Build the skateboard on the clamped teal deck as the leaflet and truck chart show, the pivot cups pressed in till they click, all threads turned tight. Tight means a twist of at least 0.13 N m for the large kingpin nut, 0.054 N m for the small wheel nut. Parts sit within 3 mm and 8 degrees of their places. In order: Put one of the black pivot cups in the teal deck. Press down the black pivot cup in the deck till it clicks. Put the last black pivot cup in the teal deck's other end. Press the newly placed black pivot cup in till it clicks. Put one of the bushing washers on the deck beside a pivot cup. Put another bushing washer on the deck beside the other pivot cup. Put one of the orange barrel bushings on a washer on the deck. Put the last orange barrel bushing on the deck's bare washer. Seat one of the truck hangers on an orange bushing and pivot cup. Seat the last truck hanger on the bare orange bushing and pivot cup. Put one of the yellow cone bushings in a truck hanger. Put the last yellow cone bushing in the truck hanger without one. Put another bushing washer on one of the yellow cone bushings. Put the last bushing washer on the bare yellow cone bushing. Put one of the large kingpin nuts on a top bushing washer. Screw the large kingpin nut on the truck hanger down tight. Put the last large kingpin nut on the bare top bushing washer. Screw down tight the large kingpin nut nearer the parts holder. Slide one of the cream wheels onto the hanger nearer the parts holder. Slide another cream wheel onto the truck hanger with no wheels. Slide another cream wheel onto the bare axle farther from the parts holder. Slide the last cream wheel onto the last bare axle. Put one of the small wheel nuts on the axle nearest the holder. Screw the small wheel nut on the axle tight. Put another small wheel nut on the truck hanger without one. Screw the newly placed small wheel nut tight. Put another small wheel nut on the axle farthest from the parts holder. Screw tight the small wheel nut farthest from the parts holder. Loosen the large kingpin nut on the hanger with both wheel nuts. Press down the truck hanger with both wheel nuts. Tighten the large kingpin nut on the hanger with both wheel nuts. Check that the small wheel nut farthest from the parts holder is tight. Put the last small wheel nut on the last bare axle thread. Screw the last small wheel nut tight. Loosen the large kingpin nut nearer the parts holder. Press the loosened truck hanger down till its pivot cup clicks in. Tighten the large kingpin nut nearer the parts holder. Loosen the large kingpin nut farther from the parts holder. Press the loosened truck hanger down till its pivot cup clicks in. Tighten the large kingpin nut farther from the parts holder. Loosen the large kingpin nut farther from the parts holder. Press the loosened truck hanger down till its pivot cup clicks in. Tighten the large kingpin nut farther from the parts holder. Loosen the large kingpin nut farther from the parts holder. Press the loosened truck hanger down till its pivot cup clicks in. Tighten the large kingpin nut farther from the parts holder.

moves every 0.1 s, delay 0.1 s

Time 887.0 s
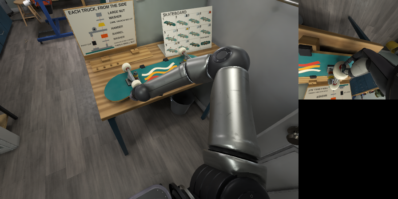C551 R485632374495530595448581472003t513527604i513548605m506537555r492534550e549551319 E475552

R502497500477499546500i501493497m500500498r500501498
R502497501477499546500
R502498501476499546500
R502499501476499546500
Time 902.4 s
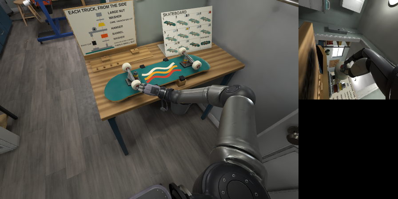C551 R487632374430537561433435464006t512526604i514552606m505538553r491536547e568579315 E475552

R495497496528500445500t500495500m500500504r500499504
R495497496531500441500i499505499m500499507r500500505
R496498497532500440500m500500507r501499505
R497500498532501439500r501499504
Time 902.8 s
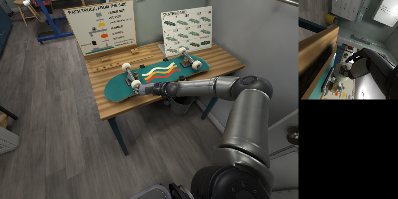C551 R486632373455549574412490453015t512521604i513559605m505537556r491535550e571568314 E475552

R497501498532501439500i500499500m500499503r500499504
R497502498531501439500m500500502
R497503498531501439500e427469518
R498504498532501439500
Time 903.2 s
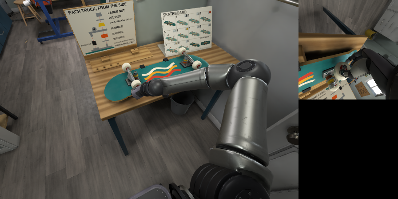C551 R486632374486538591432563463015t512520604i513559605m505536562r491534555e561557317 E475552

R499504498532501439500
R499504498532501439500
R500505498532501439500e398515494
R500505499532501439500e403530487
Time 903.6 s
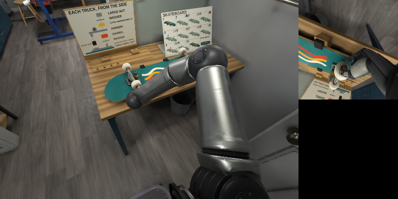C551 R487633374502505600492600495015t512520604i513558605m505537562r491534555e533552321 E475552

R500504499533501440500
R500503499531501443500
R499502498522501460500
R499502497512501478500
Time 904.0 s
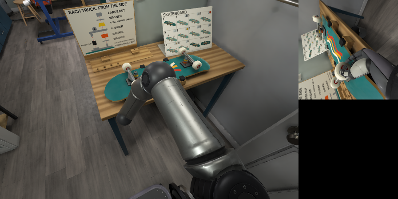C551 R487632374493468595556577530015t512520604i513558605m505537562r491534555e505563316 E475552

hold
hold
hold
hold
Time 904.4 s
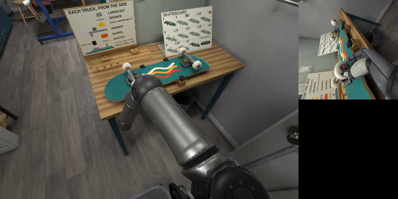C551 R486633374487460591570561537015t512520604i513558605m505537562r491534555e500569314 E475552

R499499500500500501500t500505500i500496500
R498499500
R498499500499500502500i500496500
Rt500504500i500495500
R500499499499500502500t500504500
